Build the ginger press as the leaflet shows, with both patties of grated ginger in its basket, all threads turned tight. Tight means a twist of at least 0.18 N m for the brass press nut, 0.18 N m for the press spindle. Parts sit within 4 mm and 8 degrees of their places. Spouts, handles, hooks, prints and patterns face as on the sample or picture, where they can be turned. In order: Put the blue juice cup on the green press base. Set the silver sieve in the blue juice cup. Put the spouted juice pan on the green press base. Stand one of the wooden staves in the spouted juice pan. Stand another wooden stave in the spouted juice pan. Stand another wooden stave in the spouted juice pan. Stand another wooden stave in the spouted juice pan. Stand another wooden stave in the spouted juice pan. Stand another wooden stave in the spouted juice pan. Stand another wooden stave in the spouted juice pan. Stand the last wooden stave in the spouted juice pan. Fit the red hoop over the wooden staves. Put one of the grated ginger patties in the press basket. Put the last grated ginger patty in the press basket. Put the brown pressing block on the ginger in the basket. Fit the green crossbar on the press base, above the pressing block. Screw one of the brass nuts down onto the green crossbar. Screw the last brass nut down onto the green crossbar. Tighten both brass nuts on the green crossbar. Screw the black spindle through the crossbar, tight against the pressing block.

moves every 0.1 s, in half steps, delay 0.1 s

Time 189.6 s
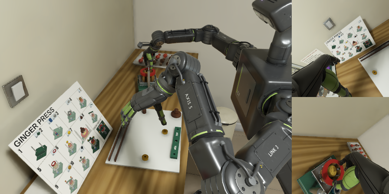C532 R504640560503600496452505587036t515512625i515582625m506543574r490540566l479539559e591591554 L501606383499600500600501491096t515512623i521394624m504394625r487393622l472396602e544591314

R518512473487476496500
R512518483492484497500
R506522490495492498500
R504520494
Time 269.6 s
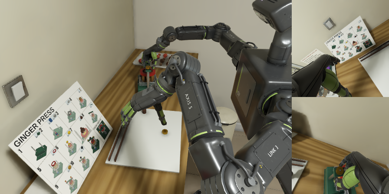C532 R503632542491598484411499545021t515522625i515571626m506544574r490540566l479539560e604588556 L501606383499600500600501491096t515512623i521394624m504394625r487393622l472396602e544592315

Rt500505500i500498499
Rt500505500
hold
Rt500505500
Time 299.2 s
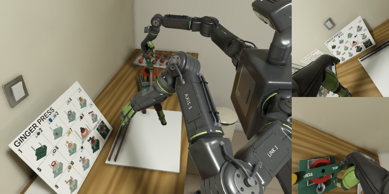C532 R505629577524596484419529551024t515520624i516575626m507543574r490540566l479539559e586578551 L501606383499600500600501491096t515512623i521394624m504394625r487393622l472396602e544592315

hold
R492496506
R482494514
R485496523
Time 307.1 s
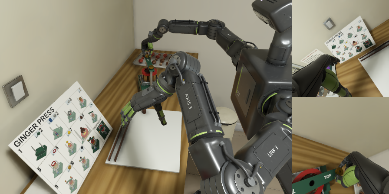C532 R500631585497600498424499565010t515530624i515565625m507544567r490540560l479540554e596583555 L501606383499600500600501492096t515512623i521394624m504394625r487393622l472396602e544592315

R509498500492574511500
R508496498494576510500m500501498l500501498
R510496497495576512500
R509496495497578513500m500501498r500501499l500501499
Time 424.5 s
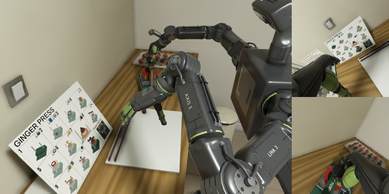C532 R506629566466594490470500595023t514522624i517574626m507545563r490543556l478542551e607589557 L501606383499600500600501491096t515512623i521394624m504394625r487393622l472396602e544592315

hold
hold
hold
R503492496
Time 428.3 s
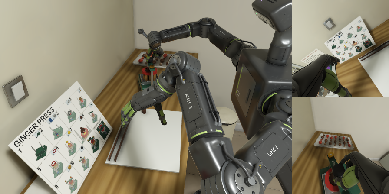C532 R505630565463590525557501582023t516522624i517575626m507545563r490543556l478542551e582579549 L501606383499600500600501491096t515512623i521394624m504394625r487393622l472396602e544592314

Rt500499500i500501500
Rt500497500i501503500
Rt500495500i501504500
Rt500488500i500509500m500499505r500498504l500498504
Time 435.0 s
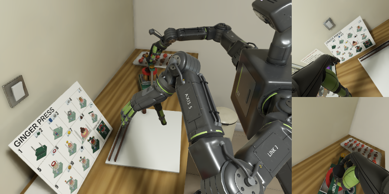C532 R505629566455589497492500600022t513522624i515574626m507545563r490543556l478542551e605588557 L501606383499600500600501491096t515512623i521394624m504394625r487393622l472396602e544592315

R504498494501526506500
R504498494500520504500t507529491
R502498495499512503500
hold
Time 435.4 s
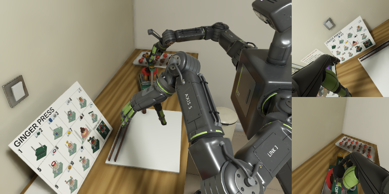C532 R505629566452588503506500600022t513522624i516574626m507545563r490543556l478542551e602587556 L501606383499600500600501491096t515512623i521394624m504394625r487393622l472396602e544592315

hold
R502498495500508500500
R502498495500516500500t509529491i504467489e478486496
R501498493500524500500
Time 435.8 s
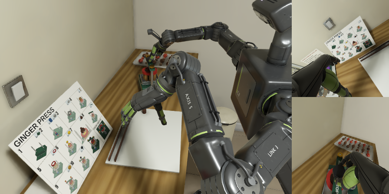C532 R505629566452588505511500599022t513522624i516574626m507545563r490543556l478542551e600586556 L501606383499600500600501491096t515512623i521394624m504394625r487393622l472396602e544592315

R501496493500530500500
R501496493500528500500
R502498495500520500500
R502498495502512499500t513528491i502466488
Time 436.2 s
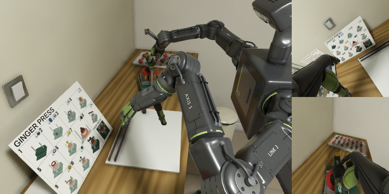C532 R505629566454588512528501596021t510523623i518574626m507545563r490543556l478542551e595584554 L501606383499600500600501491096t515512623i521394624m504394625r487393622l472396602e544592314

hold
Rt515528491
hold
Rt513521495i501472492
R503498496501504502500t504507499i499491498
Rt500499500i500501500
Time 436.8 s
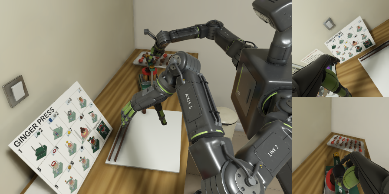C532 R505629566454588514529501596022t510523623i518575626m507545563r490543556l478542551e594583554 L501606383499600500600501491096t515512623i521394624m504394625r487393622l472396602e544592314

Rt500497500i500503500
R501498497t500495500i501504500
Rt503488500i499508499m500499505r500498504l500499504
Rt503490501i497508499m500500506l500499503
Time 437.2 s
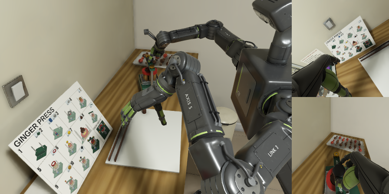C532 R505629565454588514530500595030t511518623i518580626m507544564r490543556l478541551e593583554 L501606383499600500600501491096t515512623i521394624m504394625r487393622l472396602e544592314

Rt504493501i497503500m500500506r500498507l501498506
Rt502498501i498499500m500500506r500500504l500500503
Rt502500500i499497500m500499505r500500504l500500503
Rr500500502l500500502
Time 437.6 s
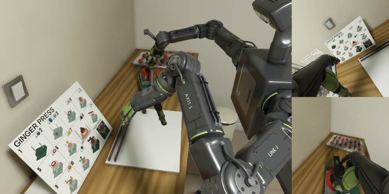C532 R505629565454588514530500595038t514511624i515583626m507544572r490541563l478540556e593583554 L501606383499600500600501491096t515512623i521394624m504394625r487393622l472396602e544592315

Rr500500502
Rm500500501r500500502
Rt500494500i500506500l501500501
R502488499t500493500i500507500r500499501
R502480499r500499501
R503468496499500498500i500502500l500499501e501484497
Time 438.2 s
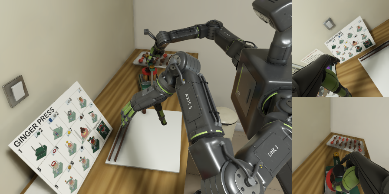C532 R505628566454588515530500595045t515506624i515588626m507543574r490541566l479540559e593583554 L501606383499600500600501491096t515512623i521394624m504394625r487393622l472396602e544592315

R504458491500496496500
R509450482503486487500
R517450471504476478500
R527450464504466469500
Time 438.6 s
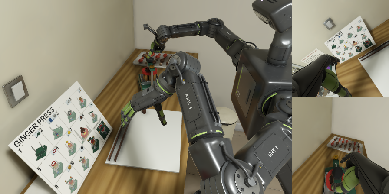C532 R507619563459590512524498597048t515504624i515589626m507543574r490540566l479539559e594580554 L501606383499600500600501491096t515512623i521394624m504394625r487393622l472396602e544592315

R534450460502460463500
R539454462499456462500
R542460468497456463500
R538470474495464469500
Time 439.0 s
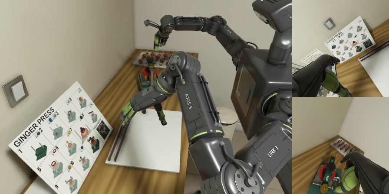C532 R515610555482598504492494599048t515504624i515589626m507543574r490540566l479539559e598578554 L501606383499600500600501491096t515512623i521394624m504394625r487393622l472396602e544592315

R532476479494472476500
R524488486496482484500
R517496494498490492500
hold
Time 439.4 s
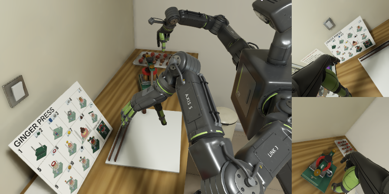C532 R522607551498600500473500596048t515504624i515589626m507543574r490540566l479539559e599578554 L501606383499600500600501491096t515512623i521394624m504394625r487393622l472396602e544592315

R504498498
hold
hold
hold
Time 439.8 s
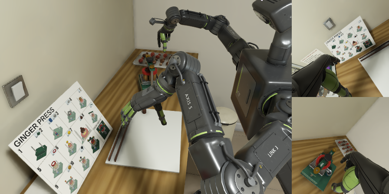C532 R522607551498600499472500596048t515504624i515589626m507543574r490540566l479539559e600578554 L501606383499600500600501491096t515512623i521394624m504394625r487393622l472396602e544592315

hold
hold
hold
hold
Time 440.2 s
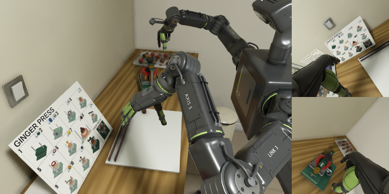C532 R522607551498600499472500596048t515504624i515589626m507543574r490540566l479539559e600578554 L501606383499600500600501491096t515512623i521394624m504394625r487393622l472396602e544592315

hold
hold
hold
hold
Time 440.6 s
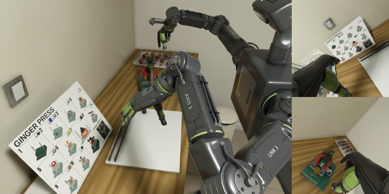C532 R522607551498600499472500596048t515504624i515589626m507543574r490540566l479539559e600578554 L501606383499600500600501491096t515512623i521394624m504394625r487393622l472396602e544592315

done
